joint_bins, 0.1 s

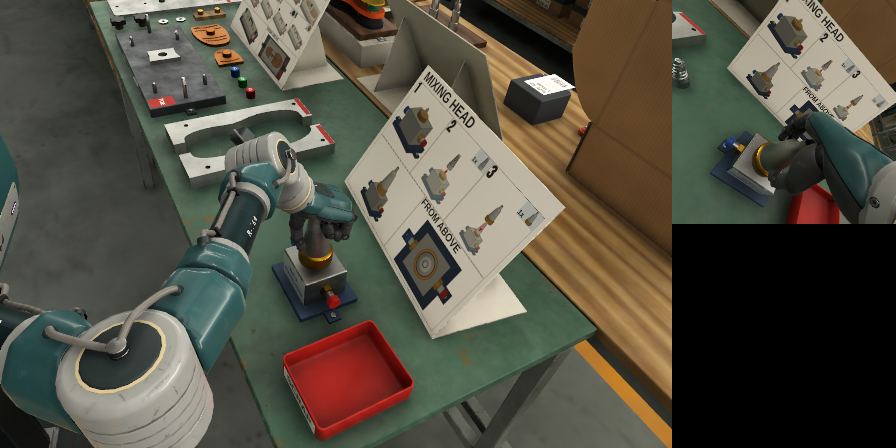R joints 103 37 -99 109 69 -64 59, 556 -12 126, 0 0 -100, 94 35 0, 47, tips 15 16 124, 24 78 126, 6 78 125, -10 40 66, -21 39 59. Torso joints 579. Camera 421 -574 723, 20 69 -70, 98 -21 7

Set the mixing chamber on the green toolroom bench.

129 115 128 123 126 98 171 126 128 128 128 128 128 128 128 128 128 128 128 128 128 128 128 128
